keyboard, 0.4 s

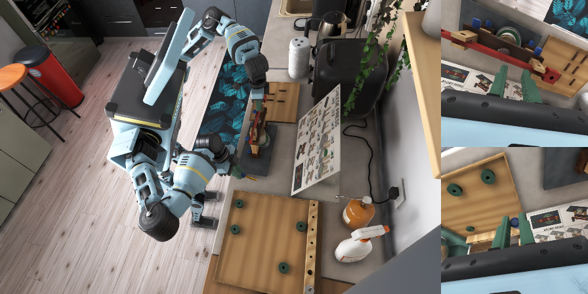R -88 950 535, 40 91 -13, 30 1 96, 16. L 16 883 824, -1 100 -1, 11 1 99, 26. Base. Camera 2028, -14 81 57, 99 17 0

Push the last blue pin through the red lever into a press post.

R> x16 L> a1 s7 q26
